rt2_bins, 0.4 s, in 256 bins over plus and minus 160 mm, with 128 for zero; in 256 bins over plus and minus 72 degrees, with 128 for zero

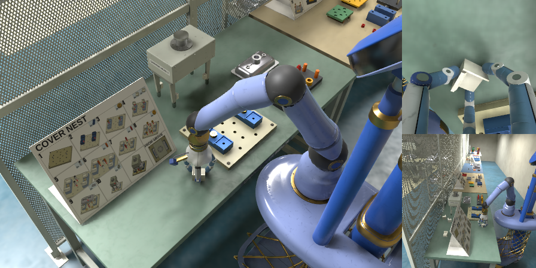R 378 220 22, -1 0 -100, 65 -76 -1, 44, tips 0 -26 147, 29 16 148, -26 16 148. Base. Camera -164 778 1146, 45 -47 -76, -72 -69 0

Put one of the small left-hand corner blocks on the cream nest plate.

0 128 124 150 128 128 132 203 128 128 128 128 128 128 128 128 128 128 128 128
